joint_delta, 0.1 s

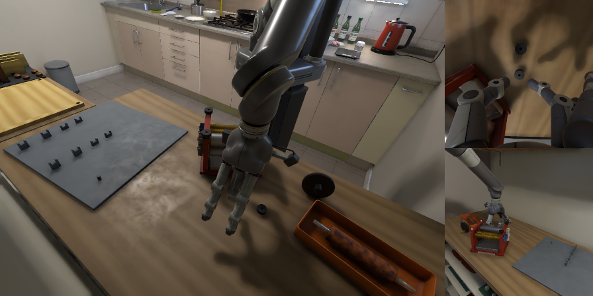R joints -64 48 -28 89 11 58 -17, 491 433 60, 0 0 -100, 88 47 0, 35, tips 0 -30 176, 30 125 157, 0 28 178, -30 122 160. Torso joints 791. Base. Camera 745 682 480, -45 -62 -65, -84 54 7

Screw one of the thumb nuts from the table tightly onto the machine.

R503508503497504494500501t500500500i500500500m500501500r500505496 B500500500
